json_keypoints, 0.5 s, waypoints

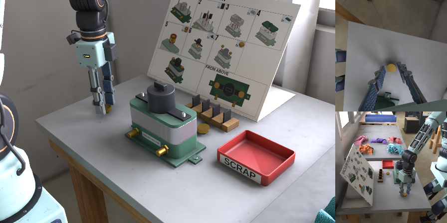R 397 224 32, 0 -1 -100, 89 46 0, 42. Camera -55 -538 513, 57 64 -51, 73 -68 -5
{"arm": {"points": [397.0, 225.0, 152.5, 369.5, 209.5, 32.6, 424.8, 238.3, 32.4]}}

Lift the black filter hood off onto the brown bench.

{"arm": {"points": [399.7, 192.3, 219.1, 371.3, 178.8, 99.1, 428.5, 203.5, 99.0]}}
